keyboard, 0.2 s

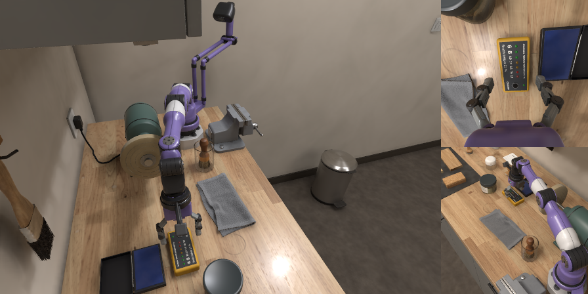R -87 567 386, 5 99 -15, -95 0 -30, 75. Camera 618, 1 59 80, 100 -2 0

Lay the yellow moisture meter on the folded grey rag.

> d1 s2
